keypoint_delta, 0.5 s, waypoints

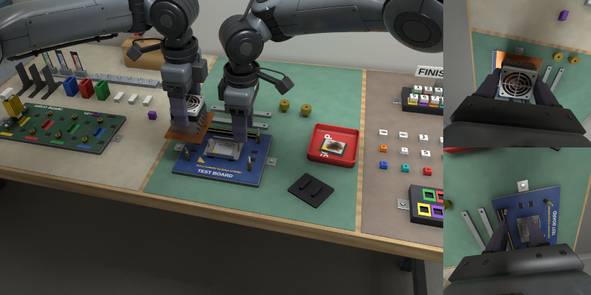R 15 547 658, 0 100 0, -27 0 -96, 43. L -98 491 663, -1 100 0, 28 0 96, 68. Base. Camera 608, -4 67 74, 100 6 0

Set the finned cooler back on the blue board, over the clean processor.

R607478535496499486505499515 L567511481499501492504501508 B500500500
